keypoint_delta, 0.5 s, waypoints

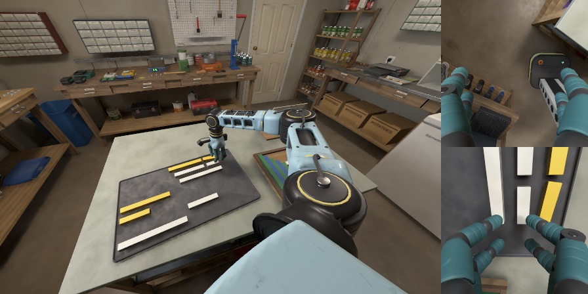R -17 537 526, 1 100 -2, -40 2 91, 28, tips 19 -22 131, 19 22 131, -19 22 131, -19 -22 131. L -529 312 -155, 0 100 0, 68 0 73, 112, tips 19 66 131, 19 -66 131, -19 -66 131, -19 66 131. Base. Head -47 42. Camera 616, 0 67 74, 100 0 0

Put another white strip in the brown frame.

R473526498497501508500500500i500499500m500499500r500501500 L500500500501500500501500500 B500500500
